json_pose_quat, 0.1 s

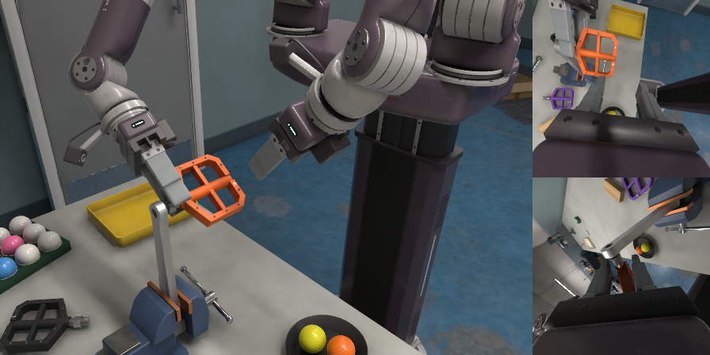R 523 19 255, -2 78 -62, -26 -60 -75, 38. L 412 104 314, 0 -64 -77, -100 0 0, 55. Base. Camera 816 496 614, -60 -62 -51, -72 69 1
{"right": {"position": [0.523, 0.019, 0.255], "rotation": [0.430, -0.893, 0.115, 0.067], "gripper": 0.038}, "left": {"position": [0.412, 0.104, 0.314], "rotation": [0.243, 0.665, -0.664, 0.241], "gripper": 0.055}, "base": [0.000, 0.000, 0.000]}

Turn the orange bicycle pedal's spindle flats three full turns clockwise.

{"right": {"position": [0.525, 0.020, 0.256], "rotation": [0.226, -0.966, 0.120, 0.040]}, "left": {"rotation": [0.242, 0.665, -0.663, 0.242]}}
